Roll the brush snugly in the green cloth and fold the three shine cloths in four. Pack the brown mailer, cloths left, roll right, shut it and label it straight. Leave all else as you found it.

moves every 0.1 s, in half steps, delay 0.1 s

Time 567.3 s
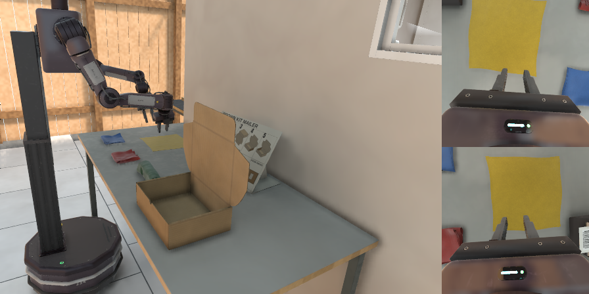C519 R425637683488592537584490553034e375574607 L399637723528592473416510446034e306560744

R532524499486502497500 L536526506509500509500
R533528498486502497500 L536530506509500512500
R530530498484502496500 L531534506511500513500
R526536498482502495500 L528536504513502514500
R521538500482502495500 L518540505513502514500
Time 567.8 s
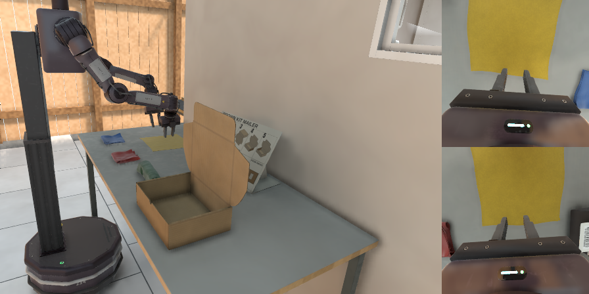C519 R434646683491597523585495552034e384569611 L408646725516597482415504448034e325558737

R514540499484502496500 L513540505512500511500
R507540499486502497500 L508542502510500510500
R504540500488500496500 L504540500509500509500
R502536501490500497500 L502536501507500508500
R498530499492500498500 L497530501506500506500
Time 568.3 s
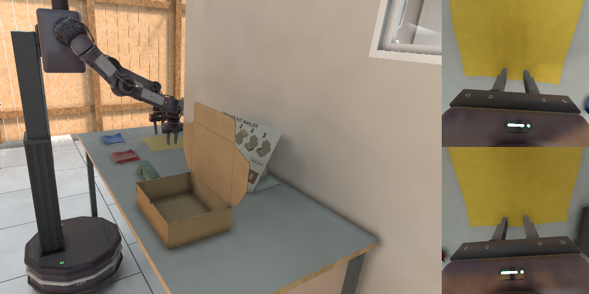C519 R437658684494599511585500552034e389561621 L412658726506599490414500448034e340554724

R496516498 L494516499
R496502498499500497500
hold
R495496497
hold
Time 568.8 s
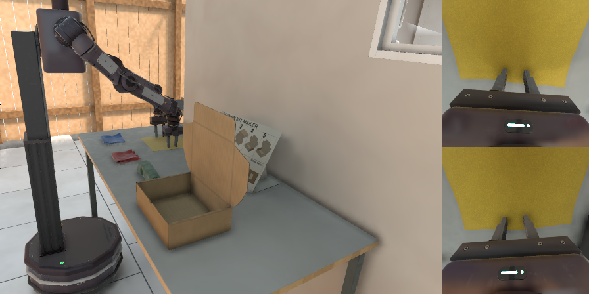C519 R437661684495600509585500552034e389560623 L412661726505599491414500448034e343553721

L495496497
R495494497
hold
hold
R496496495
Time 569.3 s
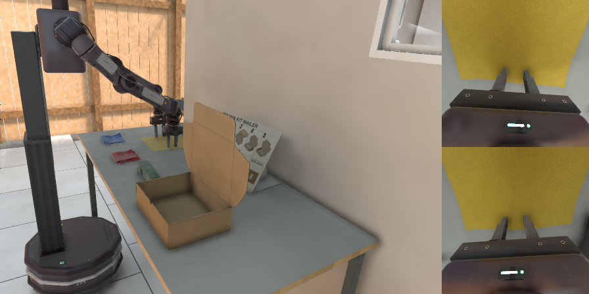C519 R437660684495599509585500552034e389560623 L412661726505599491414500448034e343553721

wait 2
L495496497
R495498497 L495498497
R495502497 L495500497
R496502498 L495500497
R496502498 L495500497
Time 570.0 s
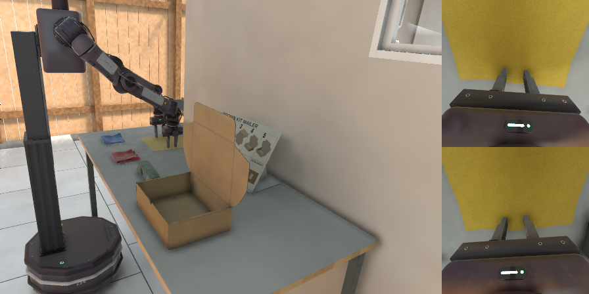C519 R437661684495599509585500552034e389559624 L412661726505599491414500448034e345552719

hold
R496502498500500500493 L493500496500500500493
hold
L495502497
R494502494
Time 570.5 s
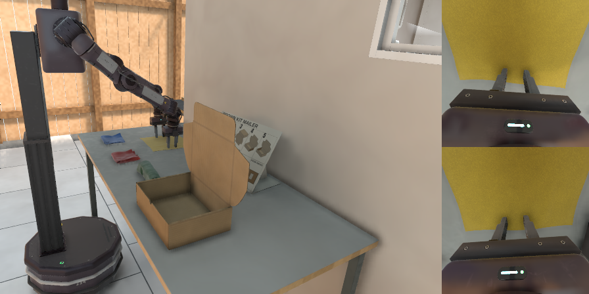C519 R437661684495600509585500552028e390558625 L412661726505599491414500448032e346551718

hold
L491500495
R496502495500500500496 L490500497500500500495
hold
hold
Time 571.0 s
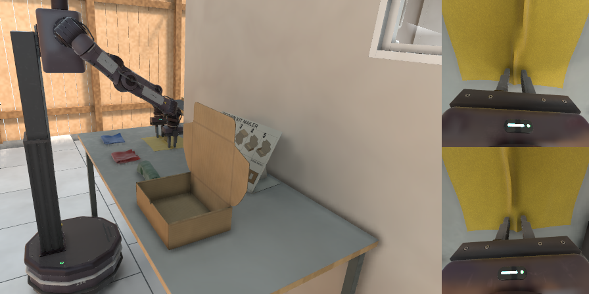C519 R437661684495600509585500552023e390558625 L412661726505600491414500448023e346551718

hold
R494504494500500500493 L492500498500500500494
R494502494
hold
hold
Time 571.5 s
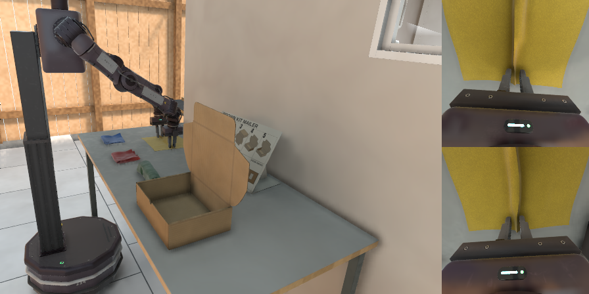C519 R437661684495599509585500552017e390559625 L412661726505600492414500448017e346551718

R496504495500500500495 L492500498500498500494
hold
R494502494 L492500498500500500500
hold
R494502494500500500494 L493502496500500500494
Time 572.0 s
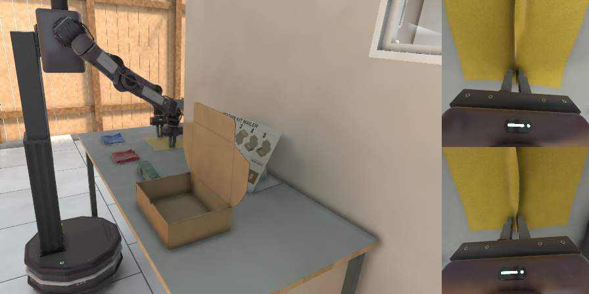C519 R437661684495600509585500552012e390559625 L412661726505600492415500448012e346551718

R494502494500500500494 L492500498500500500494
hold
R494504494
hold
R494502494 L490502497
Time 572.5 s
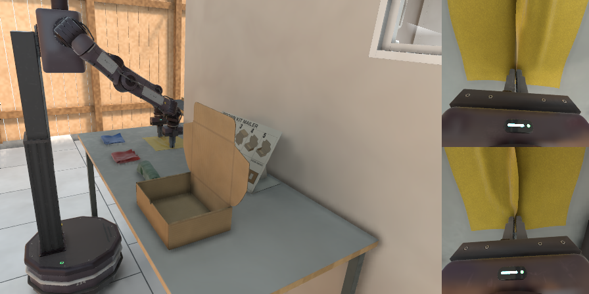C519 R437661684495600509585499552004e389559625 L412661726505600492415500448003e346551718

hold
hold
hold
L490500497
hold
R494504494
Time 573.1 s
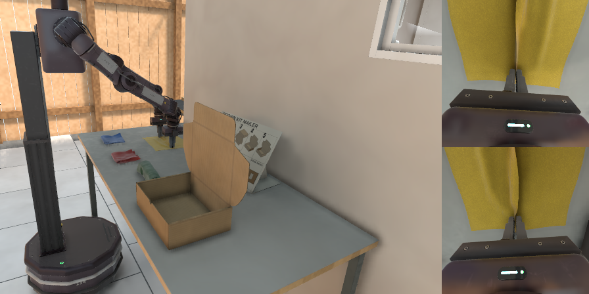C519 R437661684495600509585499552004e389559624 L412661726505600492415500448003e346551718

hold
R494502494 L490502497
hold
hold
hold
